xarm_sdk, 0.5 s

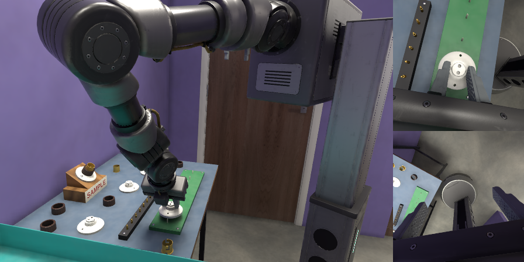R 453 -239 485, 0 0 -100, -26 -97 0, 110. L 237 360 62, 30 -47 -83, -85 -52 -1, 28. Camera -242 795 453, 65 -72 -26, -74 -68 4
right.set_servo_cartesian([453.3, -239.0, 484.7, -180.0, 0.0, -15.1])
right.set_gripper_position(850)
left.set_servo_cartesian([237.2, 360.5, 61.6, -179.4, -33.8, -59.0])
left.set_gripper_position(217)

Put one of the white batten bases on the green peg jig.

right.set_servo_cartesian([453.2, -238.9, 484.8, -179.9, 0.0, -15.1])
left.set_servo_cartesian([237.0, 361.3, 48.0, -179.3, -33.8, -59.0])
left.set_gripper_position(0)
